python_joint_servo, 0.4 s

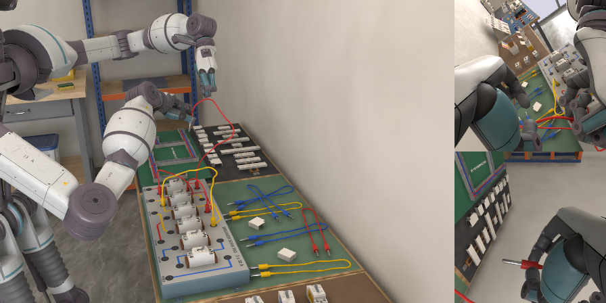R joints 60 5 -71 115 29 -54 -35, 482 377 300, 73 42 -54, -44 89 9, 0, tips 23 43 132, 27 70 135, 9 55 79. L joints 58 82 -39 113 111 -70 -34, 525 390 378, 2 -3 -100, -47 88 -3, 10, tips 24 -37 133, 26 -80 135, 9 -54 89. Torso joints 568. Base. Camera 1005 -1167 843, -24 89 -38, 97 24 -4
right.servo_j([1.054, 0.093, -1.247, 2.004, 0.512, -0.946, -0.610])
right.gripper.move(0.000)
right.move_thumb(0.023, 0.043, 0.132)
right.move_index(0.027, 0.070, 0.135)
right.move_middle(0.009, 0.055, 0.079)
left.servo_j([1.006, 1.433, -0.676, 1.971, 1.944, -1.227, -0.601])
left.gripper.move(0.010)
left.move_thumb(0.024, -0.037, 0.133)
left.move_index(0.026, -0.080, 0.135)
left.move_middle(0.009, -0.054, 0.089)
torso.move(0.568)
base.move(0.000, 0.000, 0.000)

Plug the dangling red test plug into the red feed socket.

right.servo_j([0.909, 0.158, -1.293, 2.210, 0.288, -0.981, -0.548])
right.move_thumb(0.027, 0.064, 0.122)
right.move_index(0.031, 0.050, 0.123)
left.servo_j([1.075, 1.352, -0.697, 1.844, 1.931, -1.313, -0.637])
left.gripper.move(0.009)
left.move_thumb(0.024, -0.038, 0.133)
left.move_index(0.026, -0.078, 0.135)
left.move_middle(0.009, -0.054, 0.093)
